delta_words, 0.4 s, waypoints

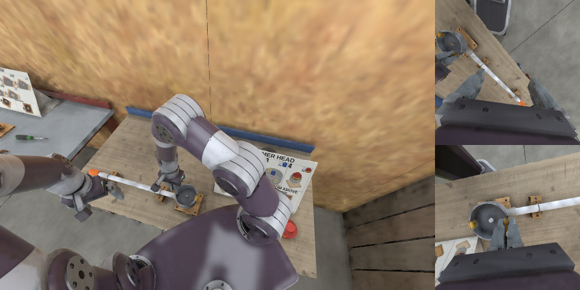R -191 727 284, -4 99 -16, -96 0 27, 10. L -375 563 173, 0 100 0, -91 0 -41, 94. Base. Camera 886, 0 81 58, 100 0 0

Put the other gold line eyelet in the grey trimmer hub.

R down 7 tipaway 0 close 10 L right 0 tipaway 0 B500500500
